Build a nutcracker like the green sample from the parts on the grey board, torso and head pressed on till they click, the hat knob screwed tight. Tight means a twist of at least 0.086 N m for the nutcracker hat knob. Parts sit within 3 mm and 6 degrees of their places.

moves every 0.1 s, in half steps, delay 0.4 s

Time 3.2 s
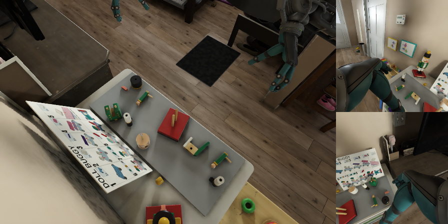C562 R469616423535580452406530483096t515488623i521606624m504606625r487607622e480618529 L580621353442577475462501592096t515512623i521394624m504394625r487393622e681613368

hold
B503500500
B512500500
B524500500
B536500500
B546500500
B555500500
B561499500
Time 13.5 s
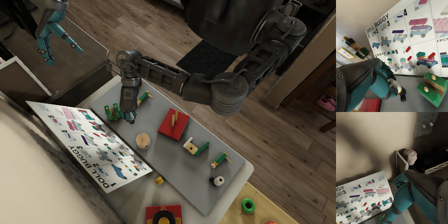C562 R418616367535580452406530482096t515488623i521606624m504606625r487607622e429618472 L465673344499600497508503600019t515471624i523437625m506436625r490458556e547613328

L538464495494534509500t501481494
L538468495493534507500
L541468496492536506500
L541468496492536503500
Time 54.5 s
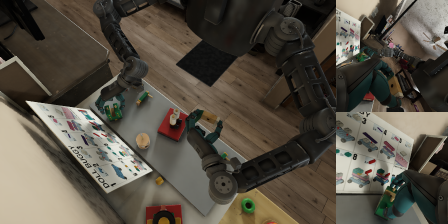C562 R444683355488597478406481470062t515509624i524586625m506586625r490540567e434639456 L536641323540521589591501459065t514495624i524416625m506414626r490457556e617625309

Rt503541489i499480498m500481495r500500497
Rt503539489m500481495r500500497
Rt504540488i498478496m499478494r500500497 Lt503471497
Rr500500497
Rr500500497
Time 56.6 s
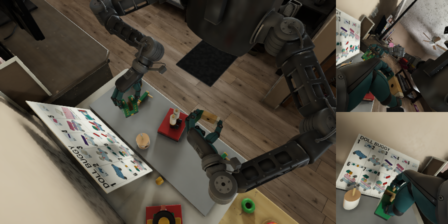C562 R467661352491595470419476446053t515514624i524583625m506582625r490543556e434632450 L536641323540521589591501459065t514495624i524416625m506414626r490457556e617625309

R592468485508472497500e526484443
R589474484509470496500e528488446
R574484487509474496500e524490457
R554494489507478495500
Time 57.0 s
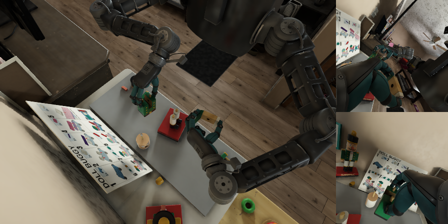C562 R486651348495595469430474434053t515514624i524583625m506582625r490543556e437629438 L536641323540521589591501459065t514495624i524416625m506414626r490457556e617625309

R534502493503480498500
R524504496500484500500
R515508497497488500500
R509508499497490500500
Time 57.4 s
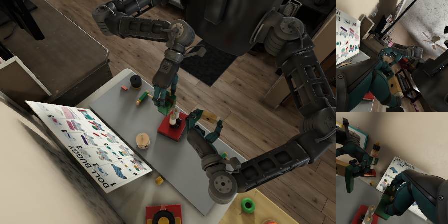C562 R505646345503597475444481420053t515514624i524583625m506582625r490543556e443626427 L536641323540521589591501459065t514495624i524416625m506414626r490457556e617625309

hold
hold
hold
hold
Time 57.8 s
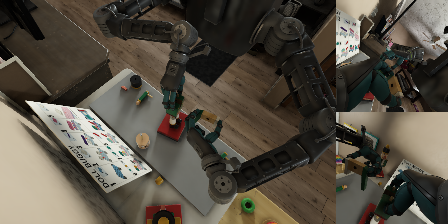C562 R511647344507597476454482413053t515514624i524583625m506582625r490543556e444627426 L536641323540521589591501459065t514495624i524416625m506414626r490457556e617625309

hold
R500502500
R502506499502500499500
R502508499
R500508500502498499500
R500508500
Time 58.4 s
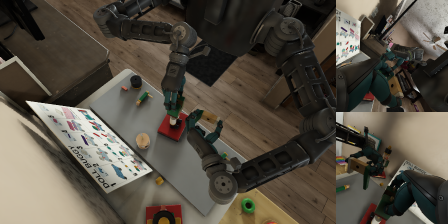C562 R511648344507597476456481412053t515514624i524583625m506582625r490543556e444628426 L536641323540521589591501459065t514495624i524416625m506414626r490457556e617625309

R500508500
R500506500
R500506500
R500508500
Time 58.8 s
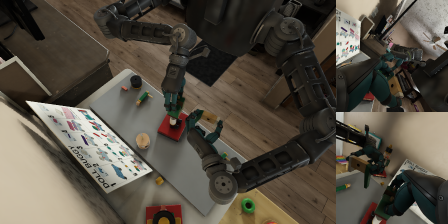C562 R511649344508597477456483412053t515514624i524583625m506582625r490543556e444629427 L536641323540521589591501459065t514495624i524416625m506414626r490457556e617625309

R500508500
R500506500
hold
hold
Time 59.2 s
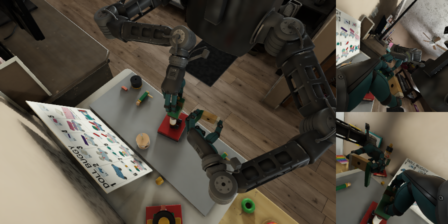C562 R511651344508597477456483412053t515514624i524583625m506582625r490543556e444630427 L536641323540521589591501459065t514495624i524416625m506414626r490457556e617625309

hold
R500514500t505545485i498475496m499477494
R500526500t505546483m499476493
R500526503i498475495
R500526503i498474495
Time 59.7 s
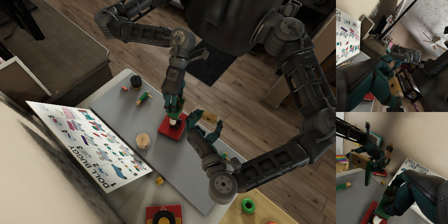C562 R511652344508597477456483412053t515514624i524583625m506582625r490543556e444630427 L536641323540521589591501459065t514495624i524416625m506414626r490457556e617625309

R500532503
R501536504
hold
hold
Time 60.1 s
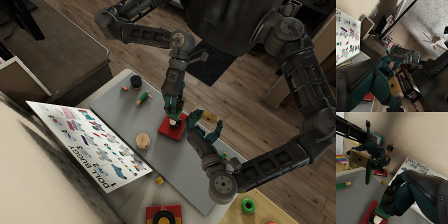C562 R511654344509597476457482412053t516515624i524583625m506582625r490543556e443632428 L536641323540521589591501459065t514495624i524416625m506414626r490457556e617625309

hold
hold
hold
hold
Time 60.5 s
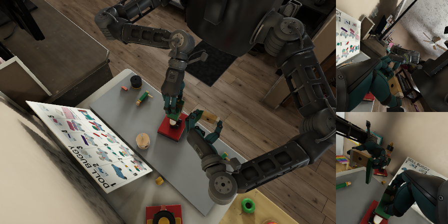C562 R511655344509597476457482412052t516516624i524583625m506583625r490543556e443632429 L536641323540521589591501459065t514495624i524416625m506414626r490457556e617625309

hold
R501526502
R501518502e500500500
R501510502e500494497
R502504499
R502500499
R502496499
hold
